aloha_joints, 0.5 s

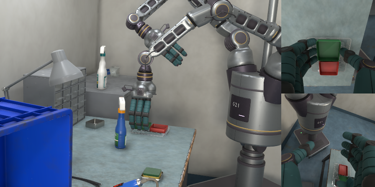R joints 25 31 12 96 8 92 -69, 480 -217 370, -55 60 -58, 58 78 26, 100, tips 0 -65 232, 37 62 234, 0 62 234, -37 63 235. L joints -24 71 -5 71 -20 47 80, 752 -139 40, 0 1 -100, -73 -68 -1, 80, tips 0 56 232, 37 -52 235, 0 -52 235, -37 -52 235. Torso joints 106. Camera 1766 1417 578, -53 -83 -20, -85 53 5
[-0.427, 1.238, -0.084, 1.247, -0.351, 0.825, 1.405, 0.39, 0.000, 0.056, 0.232, 0.037, -0.052, 0.235, 0.000, -0.052, 0.235, -0.037, -0.052, 0.235, 0.430, 0.545, 0.206, 1.674, 0.135, 1.611, -1.209, 0.49, 0.000, -0.065, 0.232, 0.037, 0.062, 0.234, 0.000, 0.062, 0.234, -0.037, 0.063, 0.235, 0.106]

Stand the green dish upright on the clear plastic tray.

[-0.428, 1.240, -0.085, 1.249, -0.352, 0.817, 1.407, 0.32, 0.000, 0.052, 0.232, 0.037, -0.050, 0.235, 0.000, -0.050, 0.235, -0.037, -0.050, 0.235, 0.431, 0.546, 0.206, 1.674, 0.135, 1.612, -1.210, 0.50, 0.000, -0.066, 0.232, 0.037, 0.063, 0.234, 0.000, 0.063, 0.234, -0.037, 0.063, 0.235, 0.106]
